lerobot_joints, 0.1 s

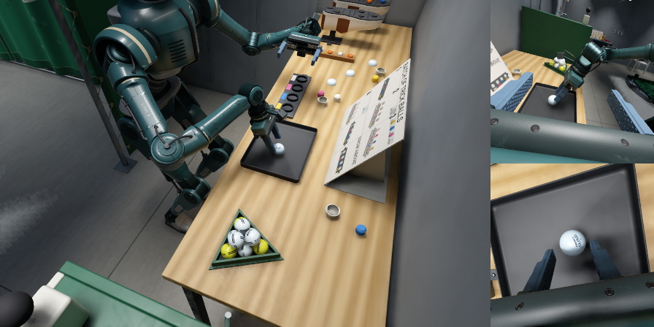R joints 58 35 -67 109 -132 86 65, 495 -104 58, 39 11 -91, 4 -99 -10, 51. L joints 35 32 -12 93 -62 80 -56, 480 130 249, 1 -100 -7, -100 -1 3, 110. Torso joints 356. Base. Camera 690 -840 794, -25 61 -75, 92 38 0
{"right_j1.pos": 58.3, "right_j2.pos": 34.9, "right_j3.pos": -67.1, "right_j4.pos": 109.2, "right_j5.pos": -131.9, "right_j6.pos": 85.8, "right_j7.pos": 64.7, "right_grip.pos": 47, "left_j1.pos": 34.9, "left_j2.pos": 32.0, "left_j3.pos": -12.1, "left_j4.pos": 93.3, "left_j5.pos": -61.6, "left_j6.pos": 79.9, "left_j7.pos": -56.2, "left_grip.pos": 100, "t1.pos": 355.8, "forward.pos": 0.0, "left.pos": 0.0, "turn_left.pos": 0.0}

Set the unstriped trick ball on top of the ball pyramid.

{"right_j1.pos": 56.9, "right_j2.pos": 34.0, "right_j3.pos": -68.1, "right_j4.pos": 105.9, "right_j5.pos": -133.7, "right_j6.pos": 82.8, "right_j7.pos": 63.4, "right_grip.pos": 47, "left_j1.pos": 34.9, "left_j2.pos": 32.0, "left_j3.pos": -12.1, "left_j4.pos": 93.4, "left_j5.pos": -61.6, "left_j6.pos": 79.9, "left_j7.pos": -56.2, "left_grip.pos": 100, "t1.pos": 355.8, "forward.pos": 0.0, "left.pos": 0.2, "turn_left.pos": 0.0}
